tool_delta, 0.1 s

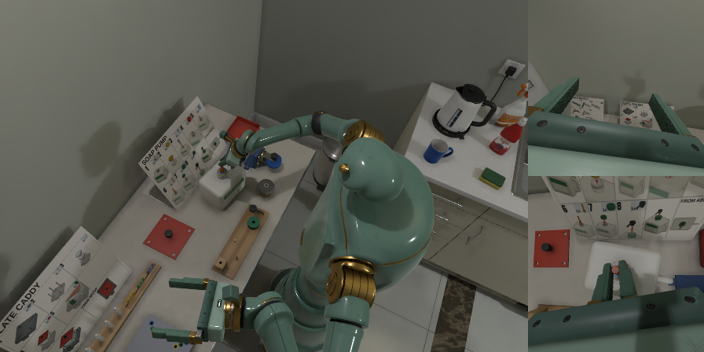R -70 1344 921, -51 85 13, 25 1 97, 11. L -133 830 211, -99 7 8, 10 39 92, 110. Base. Camera 1578, 6 84 54, 100 -7 0

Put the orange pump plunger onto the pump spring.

R498499503500500500497 L500500500500500500500 B500500500
